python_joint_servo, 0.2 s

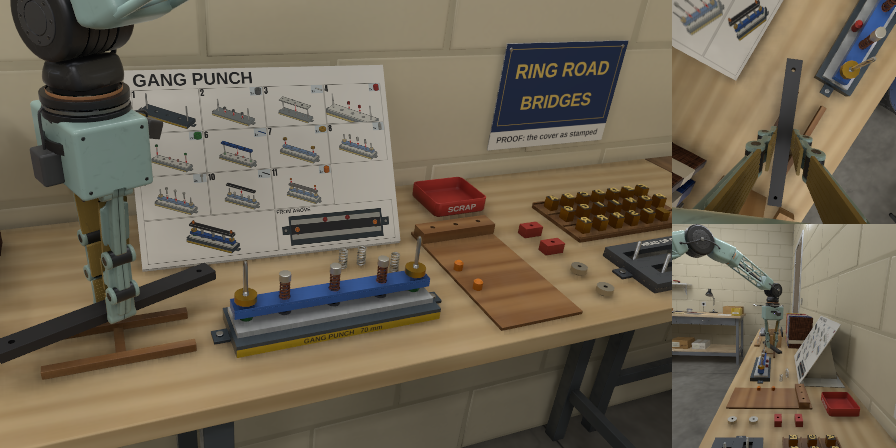R joints -39 63 55 0 62 -73, 832 655 66, 0 0 -100, -93 -37 0, 27. Torso joints 162. Camera 142 645 533, 81 -33 -48, -35 -94 6
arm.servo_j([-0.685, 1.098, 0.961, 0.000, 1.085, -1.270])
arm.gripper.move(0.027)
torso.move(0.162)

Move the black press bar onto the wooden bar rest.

arm.servo_j([-0.683, 1.095, 0.973, 0.002, 1.068, -1.272])
arm.gripper.move(0.000)
